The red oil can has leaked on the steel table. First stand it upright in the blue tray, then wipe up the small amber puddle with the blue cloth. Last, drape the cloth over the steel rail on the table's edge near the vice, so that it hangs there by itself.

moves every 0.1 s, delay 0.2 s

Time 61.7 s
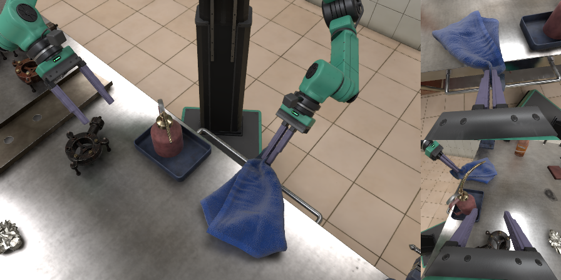C554 R435658382559567454439500421062e395620482 L530696374450571450430500571004e586656472

L505495506
L510491512
L514488517500501501500
L516485518
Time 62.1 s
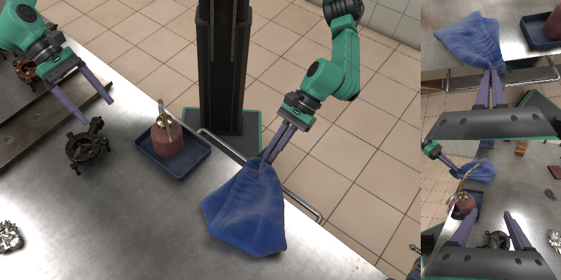C554 R435658382559567454439500421062e395620482 L532695375450571450430500571004e587655472

L516482518499501501500
L514481516499501501500
L512479514499501501500e508492513
L510477512499501501500
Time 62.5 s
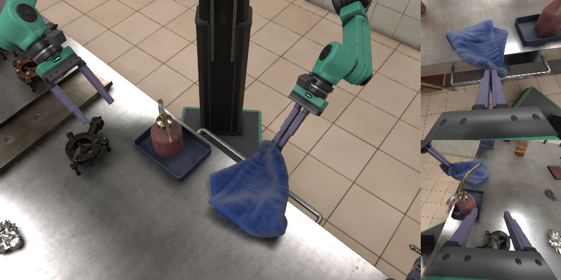C554 R435658382559567454439500421062e395620482 L538688383449570450430500572004e593651480

L507475509499501502500
L506474507
L504474505499500501500
L503473503498500502500
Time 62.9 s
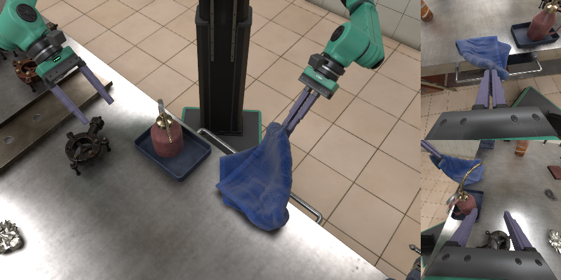C554 R435658382559567454439500421062e395620482 L542678387447568449431500572004e597648485

L503473503
L502473503499501502500
L501476502
L501481502499500501500
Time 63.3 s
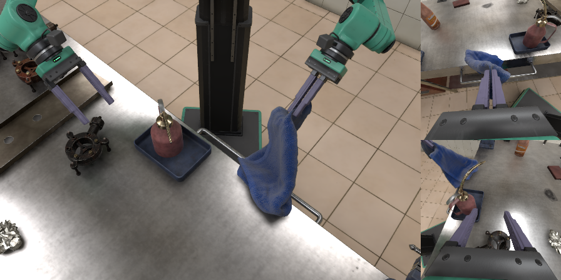C554 R435658382559567454439500421062e395620481 L544666388446566448431500572004e599645486

L501488502
hold
hold
hold
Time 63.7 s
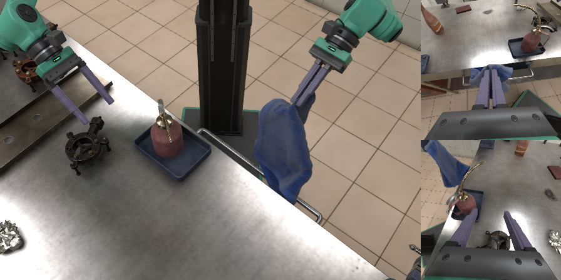C554 R435658382559567454439500421062e395620482 L544660389445565447430500572004e601644485

hold
hold
L500500501
hold
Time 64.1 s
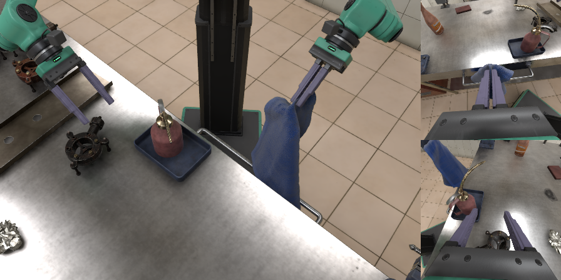C554 R435658382559567454439500421062e395620482 L544660389445565447430500572004e601644485

hold
hold
hold
hold
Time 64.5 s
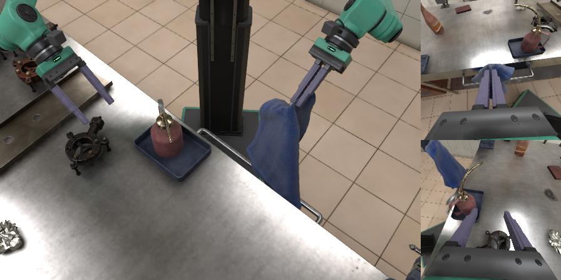C554 R435658382559567454439500421062e395620482 L544660389445565447430500572004e601644485

hold
hold
hold
hold
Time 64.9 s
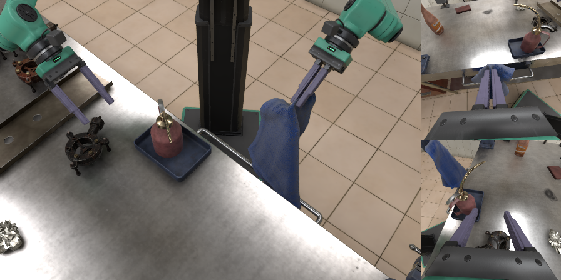C554 R435658382559567454439500421062e395620482 L544660389445565447430500572004e601644485

hold
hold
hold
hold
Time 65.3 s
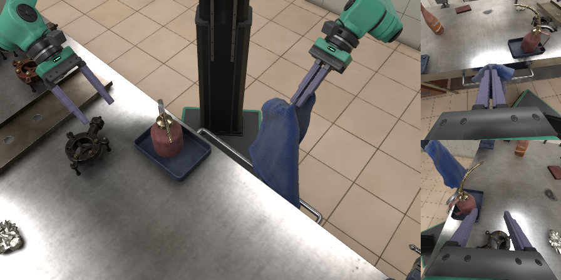C554 R435658382559567454439500421062e395620482 L544660389445565447430500572004e601644485

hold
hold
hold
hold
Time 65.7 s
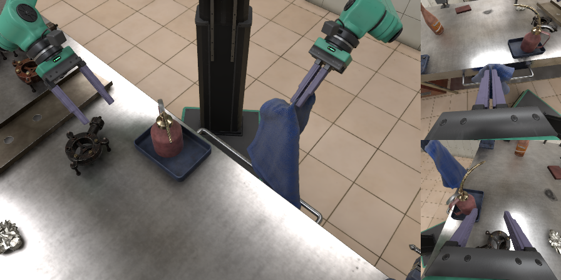C554 R435658382559567454439500421062e395620482 L544660389445565447430500572004e601644485

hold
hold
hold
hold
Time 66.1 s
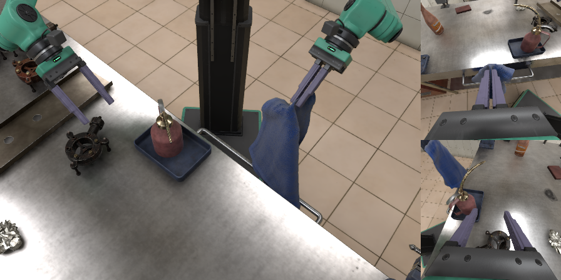C554 R435658382559567454439500421062e395620482 L544660389445565447430500572004e601644485

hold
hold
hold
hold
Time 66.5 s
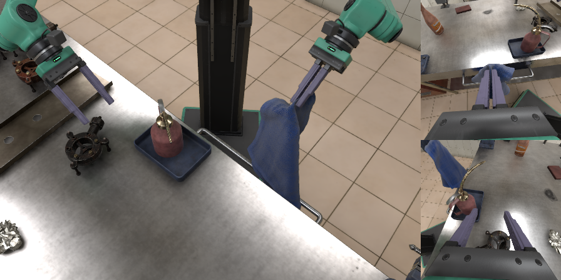C554 R435658382559567454439500421062e395620482 L544660389445565447430500572004e601644485

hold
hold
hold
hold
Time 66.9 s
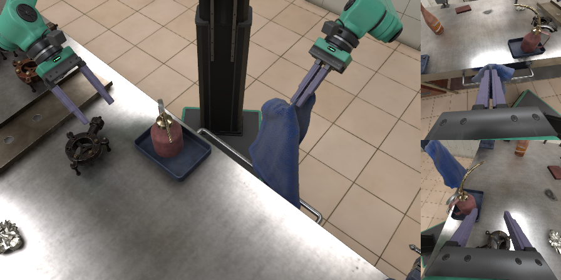C554 R435658382559567454439500421062e395620482 L544660389445565447430500572004e601644485

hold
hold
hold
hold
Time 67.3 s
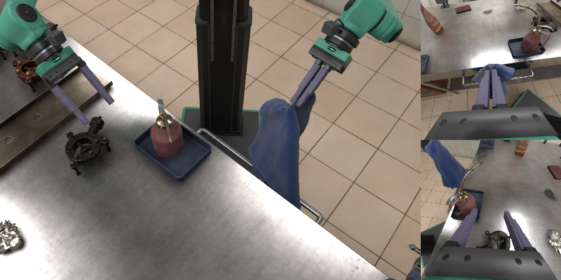C554 R435658382559567454439500421062e395620482 L544660389445565447430500572004e601644485

L495499496
L490499490
L486499485e498503477
L483499482e495504473
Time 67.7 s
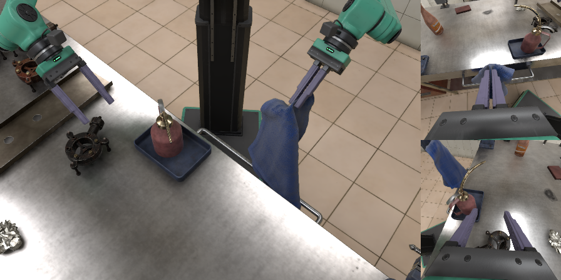C554 R435658382559567454439500421062e395620482 L542660387445565447430500572004e601644483

L481499481e494503472
L481499481500501499500e492503472
L482499482
L482499482500500500500
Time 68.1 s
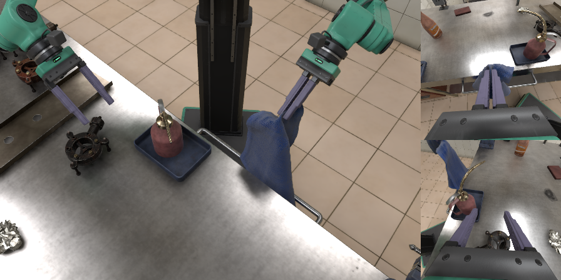C554 R435658382559567454439500421062e395620482 L535660379445565448431500572004e600645472

L482499482
L482499482
L483502482500500499500
L485506484
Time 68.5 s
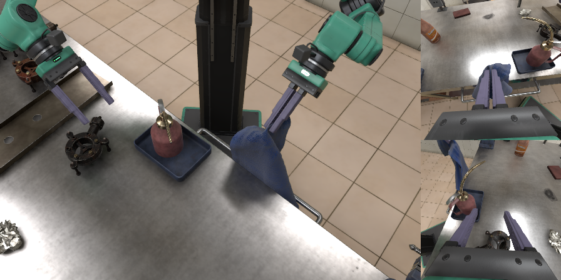C554 R435658382559567454439500421062e395620482 L527660370446566448431500572004e594646461

L491513491500501499500
L497518499
L502521503500501500500
L504522505
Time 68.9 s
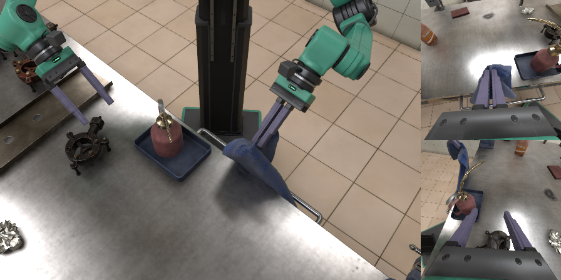C554 R435659382559567454439500421062e395620482 L521665364447567449431501572004e588647454

L505522506501501500500
L506522506501501499500
L506522507
L506523508500501499500e499506511
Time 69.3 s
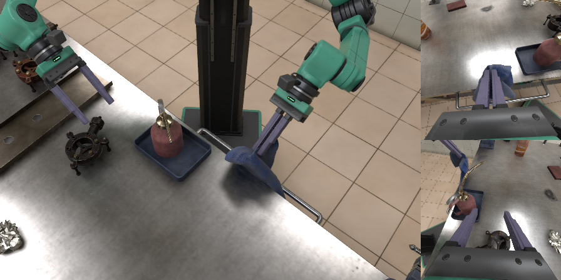C554 R435658382559567454439500421062e395620482 L522675366446568450432500573004e589649457

L507523508
L507522508501501500500
L507519507501501500500
L505515505500501499500
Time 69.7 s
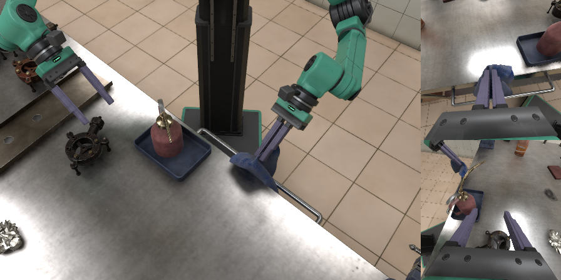C554 R435658382559567454439500421062e395620482 L525685369446568451432500574004e589651462

L503509503500501499500
hold
L500499502
hold
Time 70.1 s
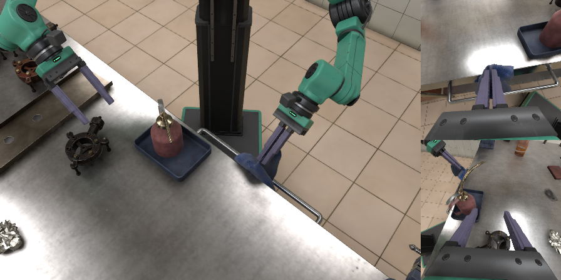C554 R435658382559567454439500421062e395620482 L527691370447569452433500574004e589652465

hold
hold
hold
hold
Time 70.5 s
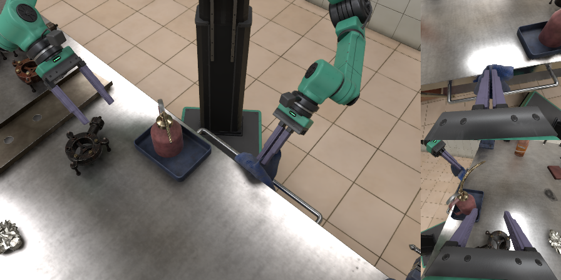C554 R435658382559567454439500421062e395620482 L527691370447569452433500574004e589652465

hold
hold
hold
hold
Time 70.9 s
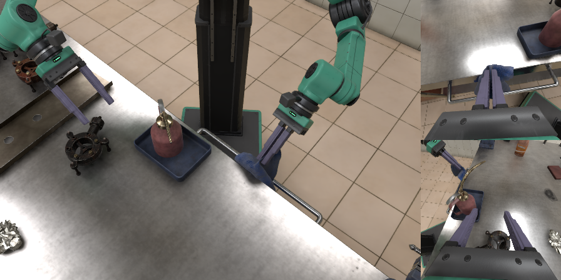C554 R435658382559567454439500421062e395620482 L527691370447569452433500574004e589652465

hold
hold
hold
hold
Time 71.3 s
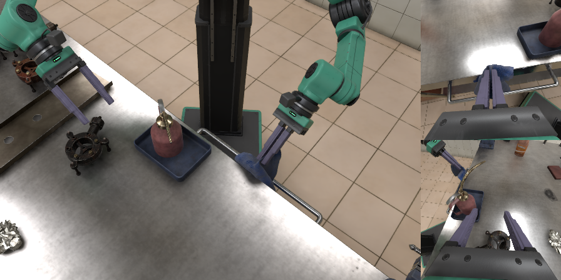C554 R435658382559567454439500421062e395620482 L527691370447569452433500574004e589652465

hold
hold
hold
hold
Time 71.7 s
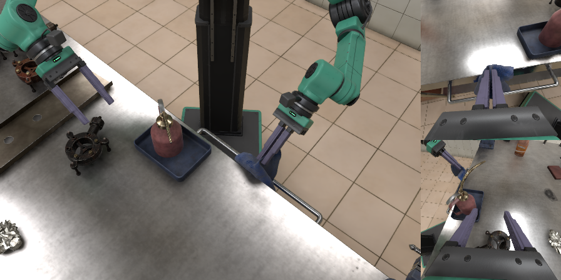C554 R435658382559567454439500421062e395620482 L527691370447569452433500574004e589652465

L506502507
L512505513
L519508520499500501500
L523509525
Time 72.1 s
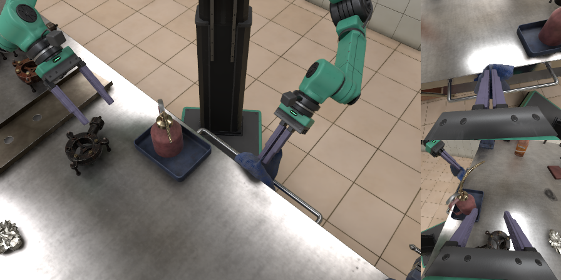C554 R435659382559567454439500421062e395620482 L528692372447569452433501574004e590652466

L525511528
L525512527500501501500e509493530
L524512526499501502500
L523514526
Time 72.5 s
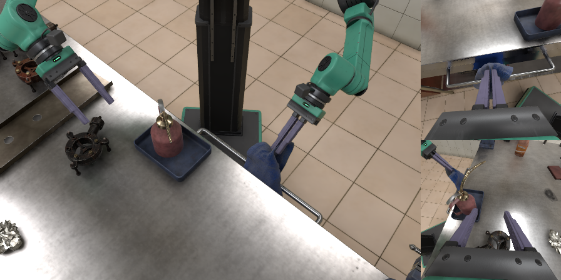C554 R435658382559567454439500421062e395620482 L538696383446568451433501574004e596649477

L523517525
L522520524500500500500
L521523523499499501500
L519525521
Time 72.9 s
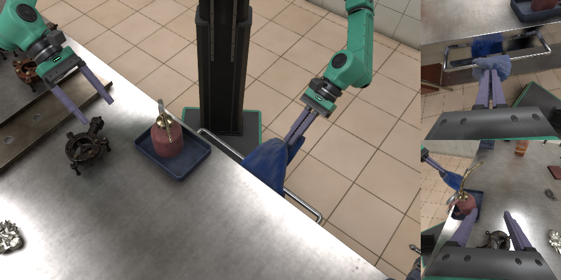C554 R435658382559567454439500421062e395620481 L548703393445567450433500575004e598646490

L514529516499500501500
L510533511499500501500
L504536504498500501500
L498536499498500501500
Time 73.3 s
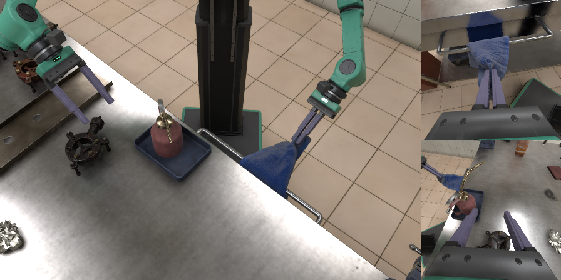C554 R435658382559567454439500421062e395620481 L556715401444565449433500574004e593648498

L494535494498499502500
L491534490498499502500
L487531487498500501500
L485528485499500501500
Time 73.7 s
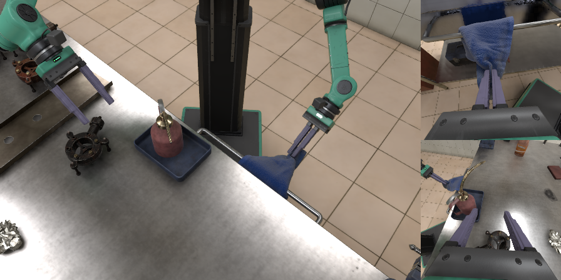C554 R435658382559567454439500421062e395620481 L554731400442561446432499573004e583656494

L487522486499500501500
L490516490499500500500
L495508496
hold
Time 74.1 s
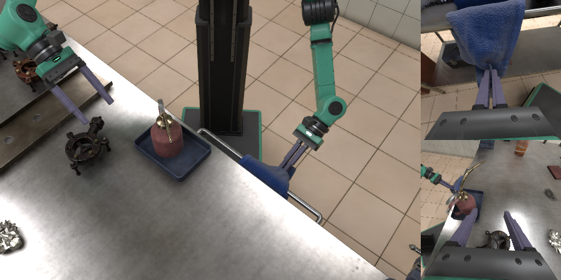C554 R435658382559567454439500421062e395620481 L548743393440558445432500573004e573662482

hold
hold
hold
hold
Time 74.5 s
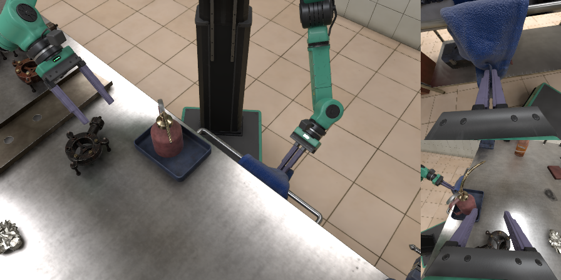C554 R435658382559567454439500421062e395620482 L547744393441559444432500573004e572662480

hold
hold
hold
hold
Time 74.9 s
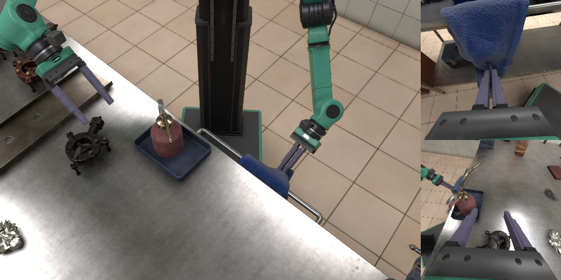C554 R435658382559567454439500421062e395620481 L547744392441559445432500573004e572662480

hold
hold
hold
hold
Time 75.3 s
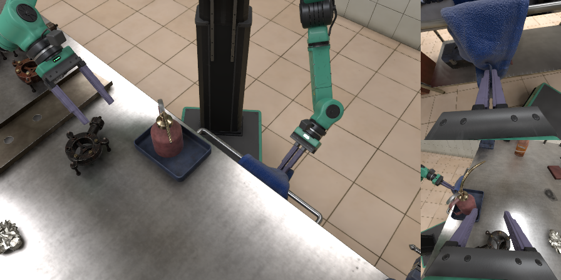C554 R435658382559567454439500421062e395620481 L547744393441559445432500573004e572662480

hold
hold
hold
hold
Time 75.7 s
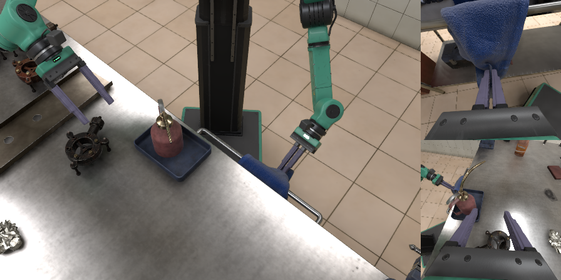C554 R435658382559567454439500421062e395620481 L547744393441559445432500573004e572662480

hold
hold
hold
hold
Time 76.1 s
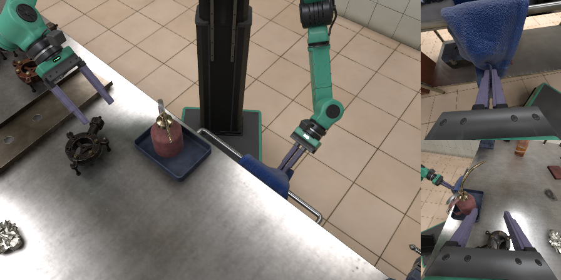C554 R435658382559567454439500421062e395620481 L547744393441559445432500573004e572662480

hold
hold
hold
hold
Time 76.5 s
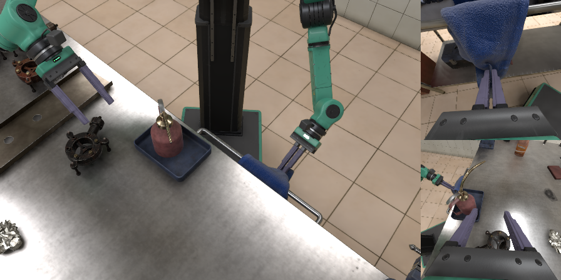C554 R435658382559567454439500421062e395620481 L547744393441559445432500573004e572662480

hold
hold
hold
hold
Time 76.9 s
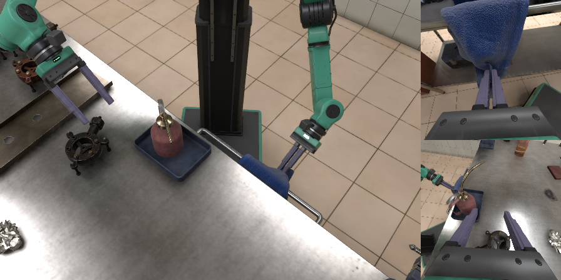C554 R435658382559567454439500421062e395620481 L547744393441559445432500573004e572662480

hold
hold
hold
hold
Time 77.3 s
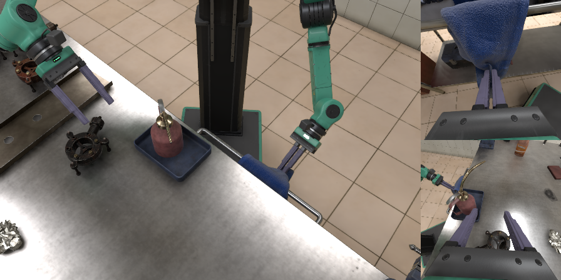C554 R435658382559567454439500421062e395620481 L547744393441559445432500573004e572662480

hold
L501499501500500500540
L501499501500500500540
L500500500500500500540
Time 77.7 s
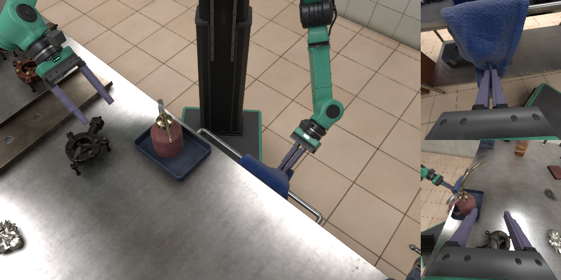C554 R435658382559567454439500421062e395620481 L547744393441559444432500573004e572662480

L500500500500500501530
hold
hold
hold
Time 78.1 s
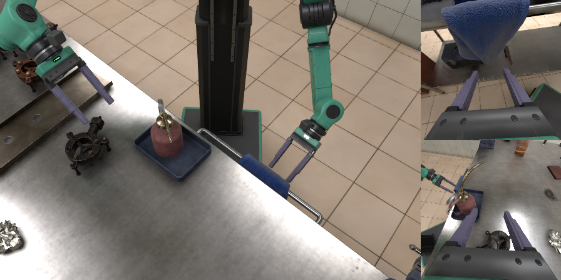C554 R435658382559567454439500421062e395620481 L547744392441558444431500573064e572662480

hold
L501499502
L505496505
L510493509
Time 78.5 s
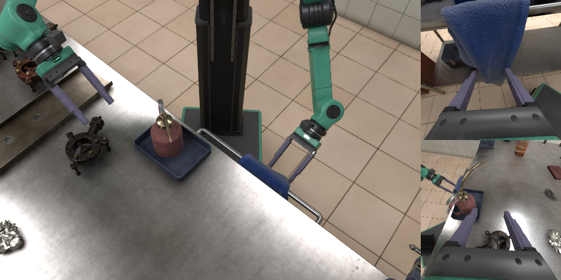C554 R435658382559567454439500421062e395620481 L547744392441558444431500573064e572662479

L514490513
L516487516
L516484517
L516480516
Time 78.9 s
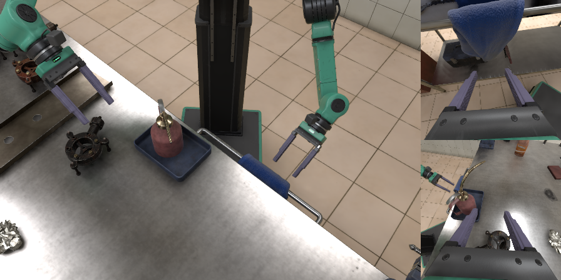C554 R435658382559567454439500421062e395620481 L552741397441559445431500573064e574661484

L516475515e512490523
L516470514
L514468514
L512469513
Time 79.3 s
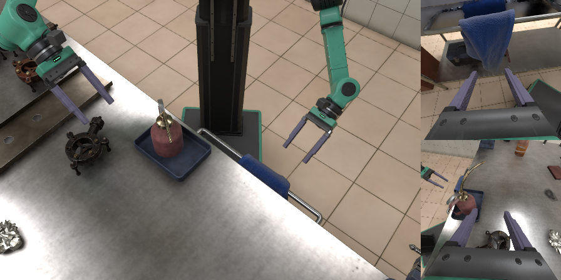C554 R435658382559567454439500421062e395620481 L559731403441559444431500573064e580657494

L510476510
L507483506
L504491503
hold
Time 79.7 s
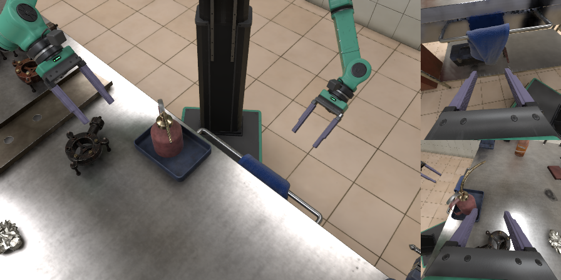C554 R435658382559567454439500421062e395620481 L564720408441559445431500573064e586651503

hold
hold
hold
hold
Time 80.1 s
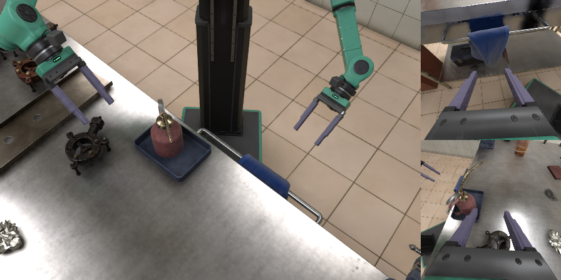C554 R435658382559567454439500421062e395621481 L564718408441558445431500573064e587650504

hold
hold
hold
hold
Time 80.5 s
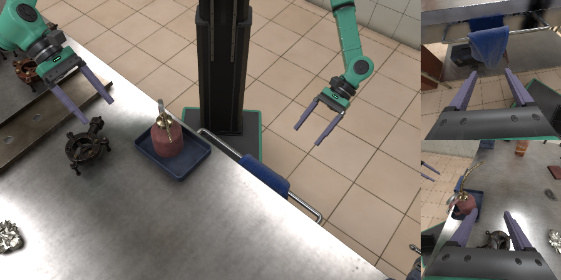C554 R435658382559567454439500421062e395620481 L564718409441558445431500573064e587650504

hold
hold
hold
hold
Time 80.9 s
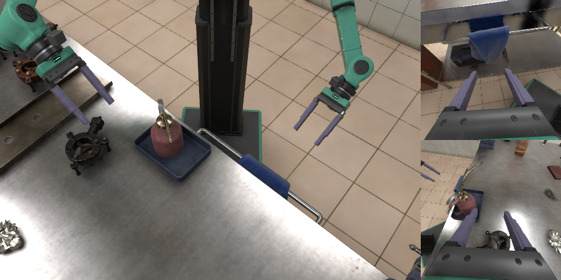C554 R435658382559567454439500421062e395620481 L564718409441558444431500573064e587650504

hold
hold
hold
hold
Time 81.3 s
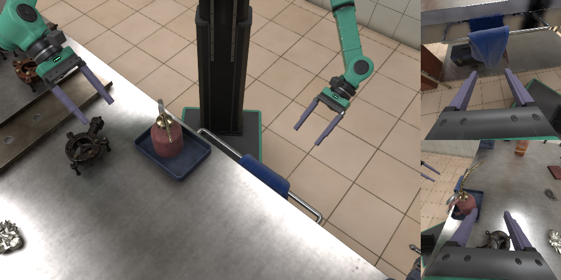C554 R435658382559567454439500421062e395620481 L564718409441558445431499573064e587650504

hold
hold
hold
hold
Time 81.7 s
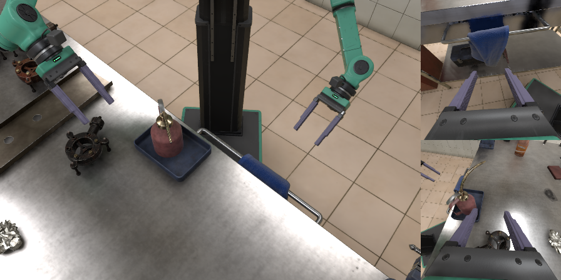C554 R435658382559567454439500421062e395620481 L564718409441558444431500573064e587650504

hold
hold
hold
hold
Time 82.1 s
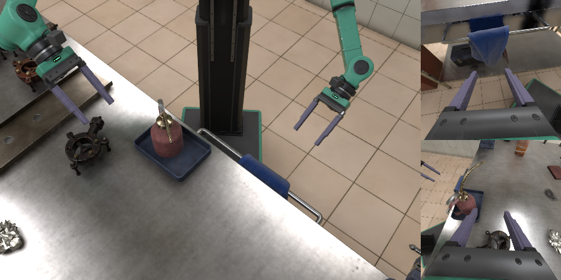C554 R435658382559567454439500421062e395620481 L564718409441558445431500573064e587650504

hold
hold
hold
hold
